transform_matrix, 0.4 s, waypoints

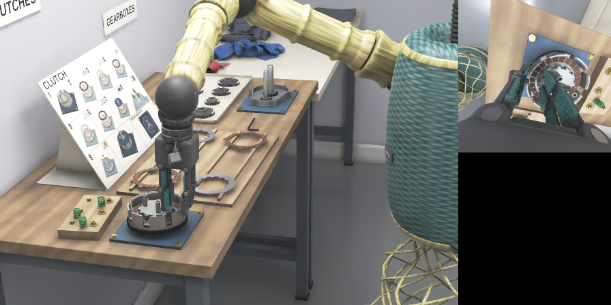R 712 185 73, 5 -2 -100, 93 -37 6, 31. Base. Camera 714 1639 793, -7 -92 -39, -100 9 -3
matrix: 0.372 0.927 0.054 0.712 0.928 -0.372 -0.017 0.185 0.004 0.056 -0.998 0.073; gripper: 0.031
base: 0.000 0.000 0.000

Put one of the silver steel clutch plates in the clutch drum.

matrix: 0.373 0.926 0.055 0.706 0.928 -0.372 -0.018 0.181 0.004 0.058 -0.998 0.103; gripper: 0.071
base: 0.000 0.000 0.001
